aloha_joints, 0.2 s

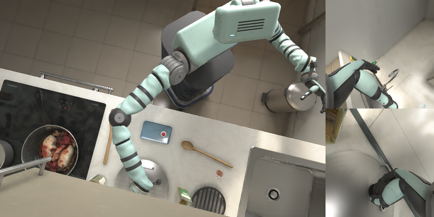R joints 37 95 -33 76 95 -74 56, 476 -653 53, -17 -5 -98, 78 -61 -10, 23, tips 13 20 104, 18 56 105, 3 55 105. L joints 18 37 6 130 53 -37 107, 510 209 216, 43 -89 16, -89 -44 -7, 81, tips 13 10 103, 18 -89 104, 3 -89 105. Torso joints 219. Base. Camera 263 -399 1046, -8 5 -100, 51 86 0
[0.312, 0.638, 0.109, 2.262, 0.926, -0.642, 1.861, 1.00, 0.013, 0.010, 0.103, 0.018, -0.089, 0.104, 0.003, -0.089, 0.105, 0.644, 1.667, -0.575, 1.321, 1.650, -1.297, 0.973, 0.28, 0.013, 0.020, 0.104, 0.018, 0.056, 0.105, 0.003, 0.055, 0.105, 0.219, 0.000, 0.000, 0.000]

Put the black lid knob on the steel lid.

[0.312, 0.639, 0.109, 2.262, 0.926, -0.642, 1.861, 1.00, 0.013, 0.010, 0.103, 0.018, -0.089, 0.104, 0.003, -0.089, 0.105, 0.642, 1.666, -0.575, 1.318, 1.649, -1.294, 0.969, 0.10, 0.014, 0.034, 0.101, 0.017, 0.048, 0.103, 0.004, 0.052, 0.103, 0.219, 0.000, 0.000, 0.000]
